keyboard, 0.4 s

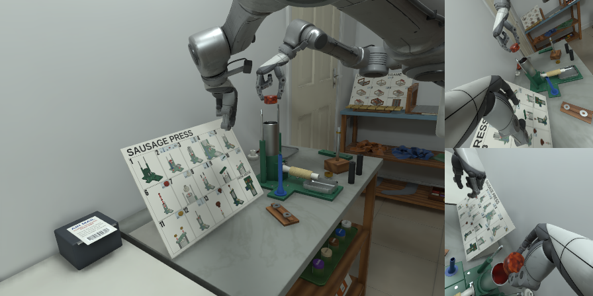R 159 136 1029, 0 100 0, -100 0 6, 27, tips 13 18 134, 17 76 135, 7 48 68, -11 47 60. L 9 180 768, 0 100 0, -21 0 -98, 20, tips 16 -25 122, 17 -76 123, 7 -47 80, -11 -43 71. Base. Camera 1202, -2 30 96, 100 7 0

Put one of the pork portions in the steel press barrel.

R> a1 f44 w1 j1 x15 L> x1
